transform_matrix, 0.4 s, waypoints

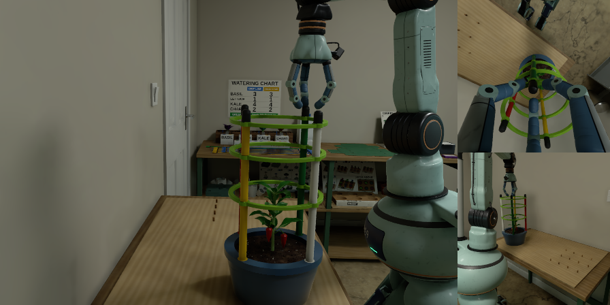R 298 170 1206, 0 0 -100, -6 100 0, 33, tips 0 -25 147, 21 12 147, -22 12 146. Base. Camera 458 1079 1257, 2 -98 -19, -100 -3 2
matrix: -0.998 -0.058 0.005 0.298 -0.058 0.998 -0.003 0.170 -0.005 -0.003 -1.000 1.206; gripper: 0.033; thumb: 0.000 -0.025 0.147; index: 0.021 0.012 0.147; middle: -0.022 0.012 0.146
base: 0.000 0.000 0.000

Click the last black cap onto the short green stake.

matrix: -0.998 -0.058 0.004 0.251 -0.058 0.998 -0.003 0.205 -0.004 -0.003 -1.000 1.266; gripper: 0.034; thumb: 0.000 -0.024 0.147
